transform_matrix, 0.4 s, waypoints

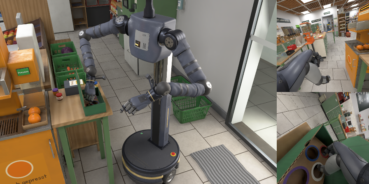R 452 -198 46, 34 -16 -93, 42 91 0, 19, tips 15 23 124, 15 68 125, 7 45 63, -10 43 56, -22 42 51. L 520 281 262, 26 -51 -82, -94 5 -33, 37, tips 15 -11 125, 15 -83 125, 6 -44 75, -10 -40 67, -22 -39 60. Base. Camera 1190 1035 1017, -60 -60 -54, -70 71 -1
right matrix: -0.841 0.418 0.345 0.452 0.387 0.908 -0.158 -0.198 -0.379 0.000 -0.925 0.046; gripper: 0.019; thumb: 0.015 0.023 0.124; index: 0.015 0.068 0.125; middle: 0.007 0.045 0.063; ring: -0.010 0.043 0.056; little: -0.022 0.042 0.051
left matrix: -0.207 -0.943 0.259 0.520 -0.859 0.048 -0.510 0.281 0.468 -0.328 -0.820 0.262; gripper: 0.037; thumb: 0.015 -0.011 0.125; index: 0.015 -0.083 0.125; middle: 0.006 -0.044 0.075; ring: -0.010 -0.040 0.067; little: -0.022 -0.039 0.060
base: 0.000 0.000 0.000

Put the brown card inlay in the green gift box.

right matrix: -0.840 0.418 0.346 0.452 0.386 0.909 -0.159 -0.199 -0.380 0.000 -0.925 0.024; gripper: 0.004; thumb: 0.015 0.038 0.120; index: 0.017 0.054 0.122; little: -0.021 0.041 0.051
left matrix: -0.207 -0.943 0.259 0.520 -0.859 0.048 -0.510 0.281 0.469 -0.329 -0.820 0.262; thumb: 0.015 -0.010 0.125; ring: -0.010 -0.041 0.066; little: -0.021 -0.040 0.059
